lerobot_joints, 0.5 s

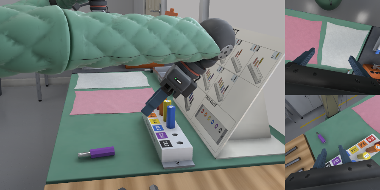R joints 106 48 -108 81 -47 112 -127, 774 -358 110, -62 20 -76, 30 95 0, 40. L joints 107 54 -89 119 106 -98 66, 643 220 180, 0 0 -100, 0 100 0, 110. Torso joints 462. Base. Camera 692 -1043 362, 9 95 -31, 100 -10 0
{"right_j1.pos": 106.1, "right_j2.pos": 48.1, "right_j3.pos": -108.3, "right_j4.pos": 81.0, "right_j5.pos": -47.3, "right_j6.pos": 111.6, "right_j7.pos": -127.0, "right_grip.pos": 36, "left_j1.pos": 107.4, "left_j2.pos": 54.0, "left_j3.pos": -89.2, "left_j4.pos": 119.3, "left_j5.pos": 105.9, "left_j6.pos": -97.7, "left_j7.pos": 66.4, "left_grip.pos": 100, "t1.pos": 462.0, "forward.pos": 0.0, "left.pos": 0.0, "turn_left.pos": 0.0}

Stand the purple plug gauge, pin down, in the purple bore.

{"right_j1.pos": 109.1, "right_j2.pos": 52.0, "right_j3.pos": -111.6, "right_j4.pos": 93.4, "right_j5.pos": -56.9, "right_j6.pos": 112.3, "right_j7.pos": -141.1, "right_grip.pos": 39, "left_j1.pos": 107.3, "left_j2.pos": 54.0, "left_j3.pos": -89.2, "left_j4.pos": 119.2, "left_j5.pos": 105.8, "left_j6.pos": -97.7, "left_j7.pos": 66.4, "left_grip.pos": 100, "t1.pos": 462.2, "forward.pos": 0.0, "left.pos": 0.0, "turn_left.pos": 0.0}
